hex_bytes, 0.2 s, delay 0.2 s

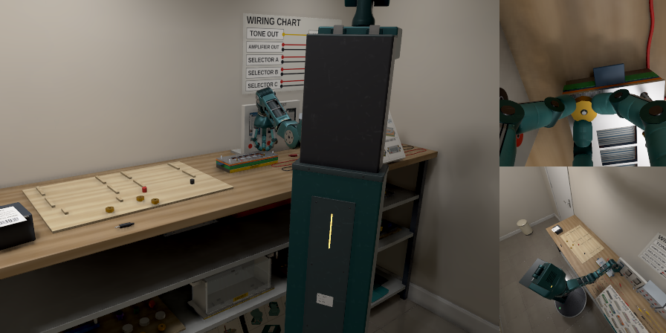R 69 447 1745, 0 100 0, -4 0 -100, 16, tips 0 -16 150, 16 9 150, -13 8 150. Base. Camera 503, 1 29 96, 100 -2 0

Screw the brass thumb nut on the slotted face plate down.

7FD7F87F57FA7EED55F668006CC8B39818E79276818D9940800800800
